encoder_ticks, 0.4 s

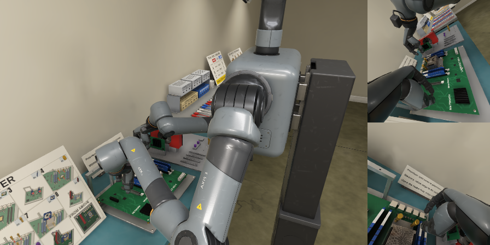R joints 18 18 -49 108 -11 -93 71, 515 -55 130, 1 -1 -100, 95 -30 1, 9, tips 16 29 124, 25 64 125, 6 44 75, -13 40 66. L joints -4 43 -19 127 56 -69 -27, 432 171 117, 0 0 -100, -46 89 0, 0, tips 17 -36 124, 24 -56 125, 6 -44 75, -13 -40 67. Torso joints 780. Base. Camera -33 741 702, 37 -83 -43, -91 -41 0
2249,2256,1492,3276,1927,994,2853,9,16,29,124,25,64,125,6,44,75,-13,40,66,2006,2537,1835,3494,2689,1258,1738,0,17,-36,124,24,-56,125,6,-44,75,-13,-40,67,780,0,0,2048

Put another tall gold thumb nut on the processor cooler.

2209,2327,1517,3368,1966,1005,2803,11,16,27,124,25,66,125,6,43,75,-13,40,67,2005,2537,1834,3494,2688,1258,1738,0,17,-36,124,24,-56,125,6,-44,76,-13,-40,67,781,0,0,2048
